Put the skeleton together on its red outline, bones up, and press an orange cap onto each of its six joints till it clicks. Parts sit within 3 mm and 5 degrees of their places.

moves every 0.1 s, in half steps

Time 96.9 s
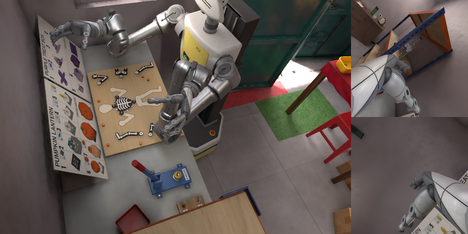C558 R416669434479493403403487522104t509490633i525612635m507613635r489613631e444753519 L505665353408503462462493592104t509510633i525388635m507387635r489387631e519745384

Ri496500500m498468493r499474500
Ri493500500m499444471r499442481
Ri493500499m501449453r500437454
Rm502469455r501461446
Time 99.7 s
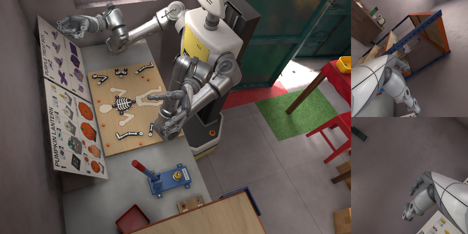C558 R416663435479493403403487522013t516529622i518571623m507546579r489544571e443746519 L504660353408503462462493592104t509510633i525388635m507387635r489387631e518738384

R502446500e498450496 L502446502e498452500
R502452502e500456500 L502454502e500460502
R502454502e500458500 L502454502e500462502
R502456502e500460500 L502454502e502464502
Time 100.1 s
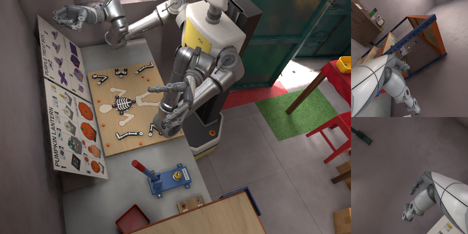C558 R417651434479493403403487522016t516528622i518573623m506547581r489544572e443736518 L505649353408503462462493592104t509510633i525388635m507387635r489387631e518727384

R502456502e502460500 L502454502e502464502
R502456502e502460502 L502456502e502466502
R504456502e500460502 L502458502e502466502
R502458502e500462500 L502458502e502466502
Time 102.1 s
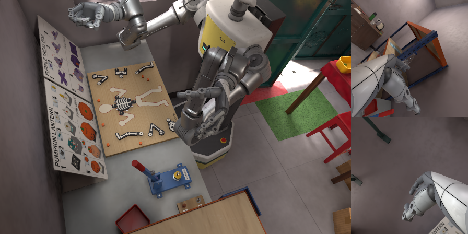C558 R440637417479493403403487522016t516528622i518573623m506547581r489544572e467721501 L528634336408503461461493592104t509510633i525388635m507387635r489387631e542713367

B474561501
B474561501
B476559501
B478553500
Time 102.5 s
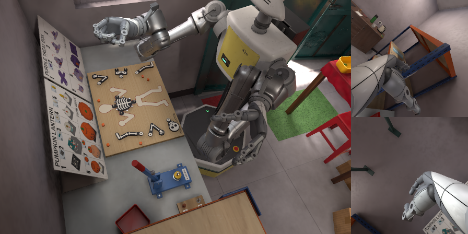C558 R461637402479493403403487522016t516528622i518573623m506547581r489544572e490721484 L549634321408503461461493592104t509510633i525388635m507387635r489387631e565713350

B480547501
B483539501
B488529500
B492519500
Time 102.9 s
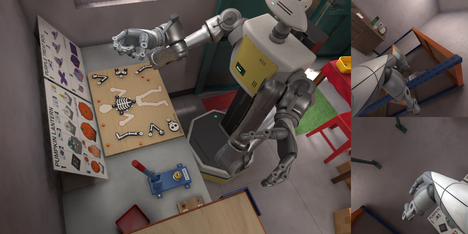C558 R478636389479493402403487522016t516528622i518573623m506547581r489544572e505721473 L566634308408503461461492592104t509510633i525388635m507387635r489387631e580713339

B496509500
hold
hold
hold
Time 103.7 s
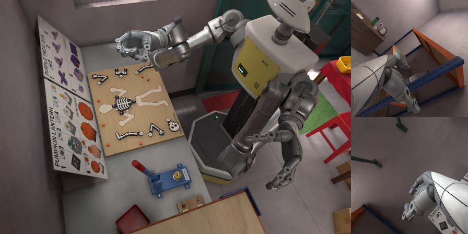C558 R480637387479493402403487522016t516528622i518573623m506547581r489544572e507721472 L569634306408503461461493592104t509510633i525388635m507387635r489387631e582713337

hold
R500500504
R495512510504502502500
R484538520513508507500
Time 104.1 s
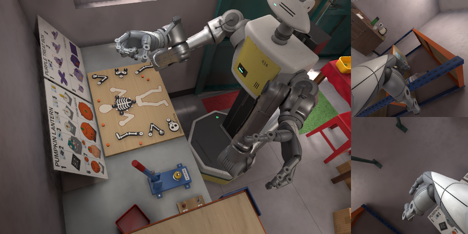C558 R480638388479494403403486522016t516528622i518573623m506547581r489544572e507722473 L568634306408503461461493592104t509510633i525388635m507387635r489387631e582713337

R470568533523512512500
R461596550532516517500
R457624564544518523500
R460646576554518526500e529560628
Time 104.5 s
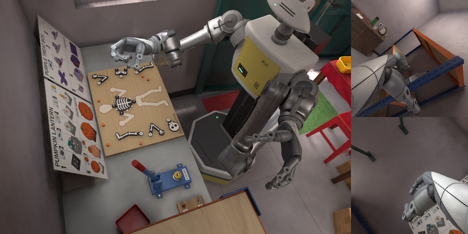C558 R472655395469509405408472527016t516528622i518573623m506547581r489544572e508731491 L568634306408503461461493592104t509510633i525388635m507387635r489387631e582713337

R467662587562516527500e542558639
R480674594570514525500e551548650
R495678600574510524500e558532653
R509674604574506522500e565516650
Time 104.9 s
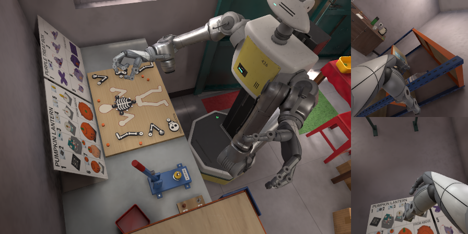C558 R465697418452547426421441513016t516528622i518573623m506547581r489544572e519741522 L568634306408503461461493592104t509510633i525388635m507387635r489387631e582713337

R522662601572500520500e568502640
R532644596569496517500e565490624
R537622586561494512500e558480603
R539600572551492509500e548476581
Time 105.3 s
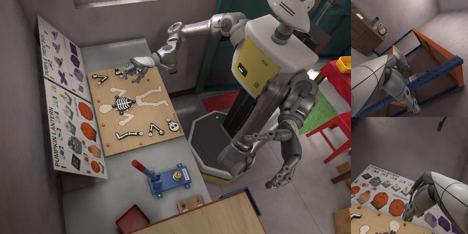C558 R470726437445568451429431484016t516528622i518573623m506547581r489544572e533740549 L568634307408503461461493592104t509510633i525388635m507387635r489387631e582713337

R532574556540492506500e536478560
R524548537528494503500e520482536
R514522518
R506504505504500498500
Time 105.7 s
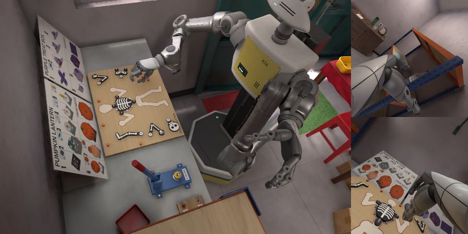C558 R476741449444576468434435463016t516528622i518573623m506547581r489544572e539737559 L568634307408503461461493592104t509510633i525388635m507387635r489387631e582713338

hold
hold
hold
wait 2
R502498498
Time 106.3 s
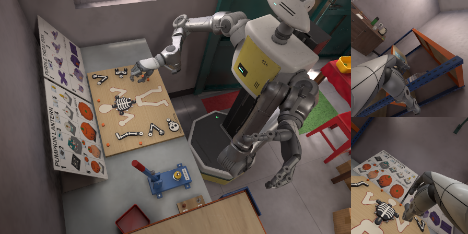C558 R476741449444577468433436462016t516528622i518573623m506547581r489544572e539737559 L568634307408503461461493592104t509510633i525388635m507387635r489387631e582713338

hold
R502498498
hold
hold
R491500505502494498500t500501500i500499500
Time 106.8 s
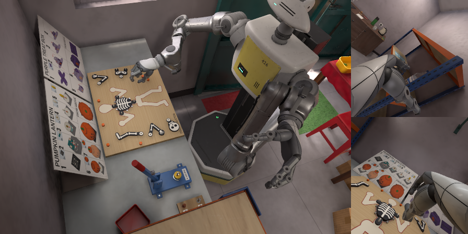C558 R476741449444577468433436462016t516528622i518573623m506547581r489544572e539737559 L568634307408503461461493592104t509510633i525388635m507387635r489387631e582713337

R476504514505486494500t500502500m500500499
R455512525509476487500t501507498i501493498m500500497r500500498
R434520535514466481500t500501500i499500500m500501500r500500499
R415524545518456478500t500505499i500495499m500500499r500500499
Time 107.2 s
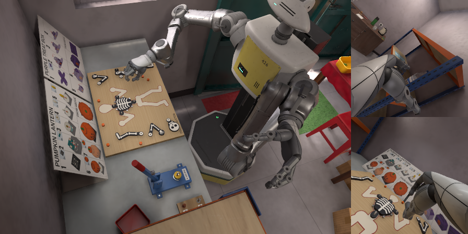C558 R467745453457583466435445447009t517532621i518570622m506547579r489544570e534721567 L568634307408503461461493592104t509510633i525388635m507387635r489387631e582713337

R410524549520454478500t499498501i499502501m500500502r500500501
R429512541516466484500
R455502527511478491500
R472502517509484495500
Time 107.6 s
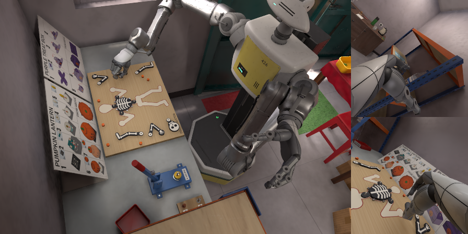C558 R452749461476591467446460426012t516531622i518572623m506546580r489544571e524693568 L568634306408503461461493592104t509510633i525388635m507387635r489387631e582713337

R476504514509486495500
R476506514509486495500
R475506511509488495500
R474506513509488495500
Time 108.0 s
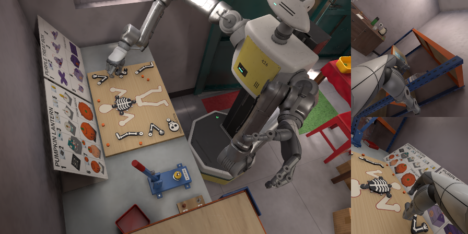C558 R447751464483594471453466419012t516531622i518572623m506547580r489544571e518679562 L568634307408503461461493592104t509510633i525388635m507387635r489387631e582713337

R474508515509486495500
R470506519510484497500
R468506521512484497500e457448429
R466508521513482495500e463470434
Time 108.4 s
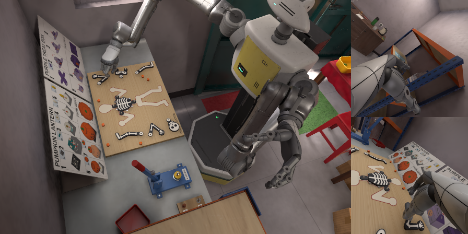C558 R440753468488596475462472412012t516531622i518572623m506547580r489544571e510664550 L568634306408503461461493592104t509510633i525388635m507387635r489387631e582713337

R468512521513482493500e465486436
R466512521515482496500e466498438
R453514523519474496500e460520425
R439518530523468494500e453550411
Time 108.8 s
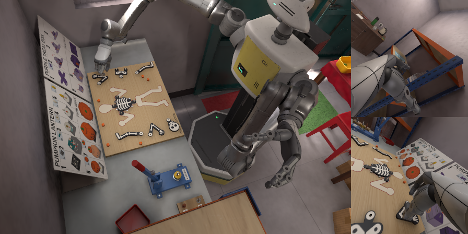C558 R433756472494598482473481406012t516531622i518572623m506547580r489544571e503664537 L568634307408503461461493592104t509510633i525388635m507387635r489387631e582713337

R445518526521470496500e460564419
R462514520516478498500e474564441
R481504512510488499500e486546464
R493498507e494530483
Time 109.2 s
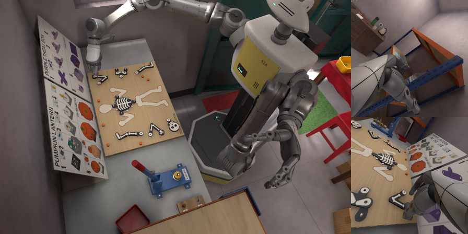C558 R422760477499600495492495401012t516531622i518572623m506547580r489544571e497675525 L568634306408503461461493592104t509510633i525388635m507387635r489387631e582713337

R500498502502498502500
hold
R502496498500500500500
hold
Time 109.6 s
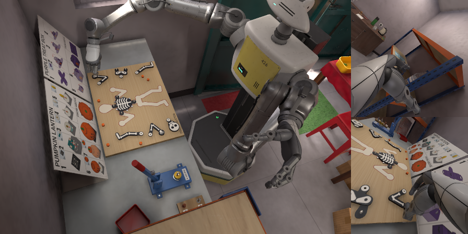C558 R421760478499600496493496400012t516531622i518572623m506547580r489544571e497676524 L568634307408503461461493592104t509510633i525388635m507387635r489387631e582713337

hold
hold
hold
R502508498
R500520498
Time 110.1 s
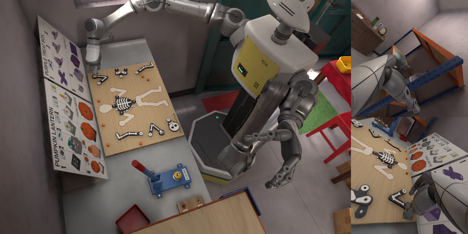C558 R421760478499600496493496400012t516531622i518572623m506547580r489544571e497677524 L568634307408503461461493592104t509510633i525388635m507387635r489387631e582713337

R500530500e499546490
R502532500e497554492
R502530500e497550490
R504526500
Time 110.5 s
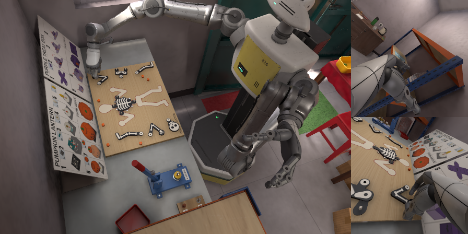C558 R420767478499600496493496400012t516531622i518572623m506547580r489544571e497685523 L568634307408503461461493592104t509510633i525388635m507387635r489387631e582713338

R506522499
R504512498
R504508500
R504504500
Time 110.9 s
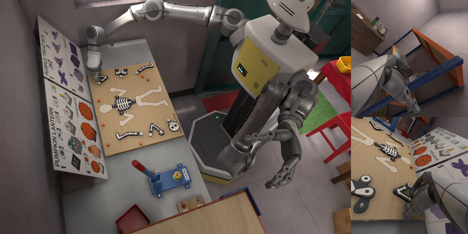C558 R421772478499600496493496400012t516531622i518572623m506547580r489544571e497688523 L568634307408503461461493592104t509510633i525388635m507387635r489387631e582713337

hold
R504500498
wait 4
Rt500501500i500499500
Rt501504500i501496500
hold
Ri501495500
